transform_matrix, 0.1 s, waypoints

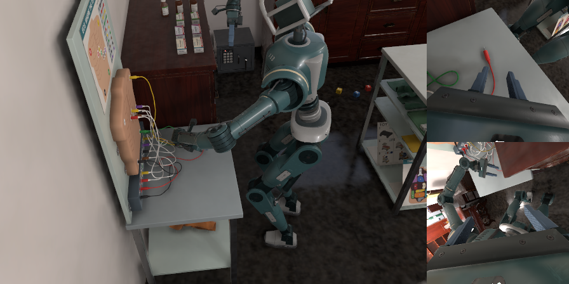R 324 -88 1177, -5 60 -80, 17 -79 -59, 110. L 401 207 791, -28 -60 -75, -90 43 -2, 40. Base. Camera -22 1460 2028, 21 -71 -68, -97 -24 -4
right matrix: 0.985 0.168 -0.050 0.324 0.164 -0.786 0.596 -0.088 0.060 -0.595 -0.802 1.177; gripper: 0.110
left matrix: -0.335 -0.901 -0.276 0.401 -0.670 0.434 -0.603 0.207 0.663 -0.016 -0.749 0.791; gripper: 0.040
base: 0.000 0.000 0.000

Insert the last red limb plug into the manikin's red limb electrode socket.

right matrix: 0.984 0.171 -0.052 0.324 0.168 -0.791 0.588 -0.087 0.059 -0.587 -0.808 1.178
left matrix: -0.170 -0.976 -0.136 0.392 -0.712 0.217 -0.668 0.183 0.682 -0.017 -0.732 0.784
